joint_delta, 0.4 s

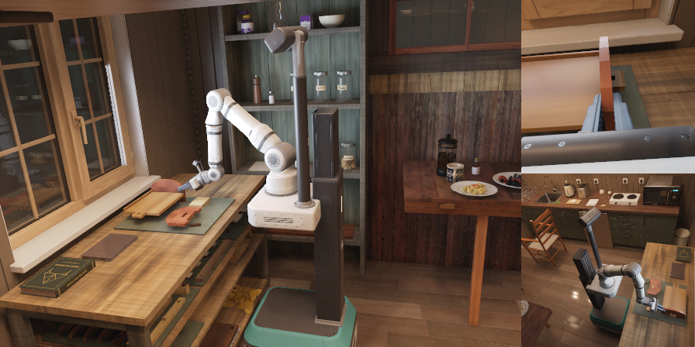R joints 16 47 128 -18 -62 1, 635 -103 85, 92 2 -40, 2 -100 1, 14. Torso joints 487. Base. Camera -472 1819 839, 31 -90 -31, -95 -31 -7

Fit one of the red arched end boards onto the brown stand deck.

R495498500501507502487 B500500500
